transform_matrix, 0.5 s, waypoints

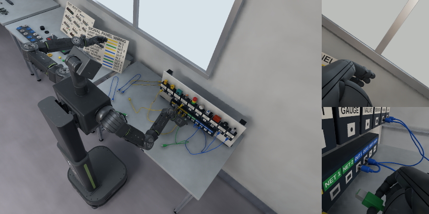R 609 -371 58, 56 -2 -83, 1 -100 3, 4, tips 15 26 90, 15 48 92, 6 38 53, -9 37 47, -18 36 43. L 507 403 385, 55 -79 -26, -82 -57 0, 81, tips 13 10 103, 18 -89 104, 3 -90 105, -11 -90 102, -24 -88 86. Base. Camera -277 -697 1390, 51 32 -79, 66 -74 13
right matrix: 0.827 0.012 0.563 0.609 0.025 -1.000 -0.016 -0.371 0.562 0.027 -0.827 0.058; gripper: 0.004; thumb: 0.015 0.026 0.090; index: 0.015 0.048 0.092; middle: 0.006 0.038 0.053; ring: -0.009 0.037 0.047; little: -0.018 0.036 0.043
left matrix: 0.151 -0.820 0.552 0.507 -0.212 -0.572 -0.792 0.403 0.966 0.002 -0.260 0.385; gripper: 0.081; thumb: 0.013 0.010 0.103; index: 0.018 -0.089 0.104; middle: 0.003 -0.090 0.105; ring: -0.011 -0.090 0.102; little: -0.024 -0.088 0.086
base: 0.000 0.000 0.000

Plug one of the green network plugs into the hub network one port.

right matrix: 0.829 -0.003 0.560 0.638 0.014 -1.000 -0.025 -0.371 0.560 0.029 -0.828 0.043; gripper: 0.000; thumb: 0.016 0.038 0.085; index: 0.018 0.037 0.085; ring: -0.009 0.036 0.047; little: -0.018 0.035 0.043
left matrix: 0.153 -0.825 0.544 0.507 -0.213 -0.565 -0.797 0.403 0.965 0.006 -0.262 0.385
